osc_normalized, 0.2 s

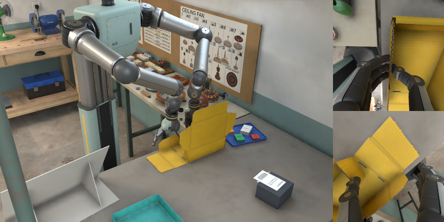R 461 -44 882, -7 -4 -100, -86 -50 8, 126, tips 0 -76 145, 23 74 146, 0 74 146, -23 74 147. L 471 162 857, 0 0 -100, 93 -37 0, 0, tips 0 11 144, 23 -5 146, 0 -4 146, -23 -3 145. Base. Camera 1297 -1147 1834, -53 69 -48, 79 61 0

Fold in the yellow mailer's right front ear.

[-0.347, -0.028, 0.130, -0.002, 0.006, -0.156, -1.00, 0.000, 0.000, 0.000, 0.000, 0.000, 0.000, 0.000, 0.000, 0.000, 0.000, 0.000, 0.000, 0.000, -0.002, 0.001, 0.000, 0.000, 0.000, 1.00, 0.000, 0.000, 0.000, 0.000, 0.000, 0.000, 0.000, 0.000, 0.000, 0.000, 0.000, 0.000, 0.000, 0.000, 0.000]
